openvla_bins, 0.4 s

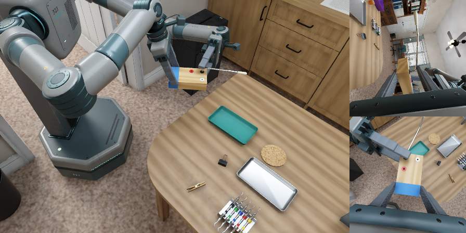R 0 -159 945, 31 61 73, -7 78 -62, 80. L 101 -164 961, -40 72 -57, 0 -62 -78, 62. Camera 891, 1 -62 -78

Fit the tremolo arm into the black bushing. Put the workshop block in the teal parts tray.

128 128 128 128 128 128 138 128 128 129 129 129 127 37
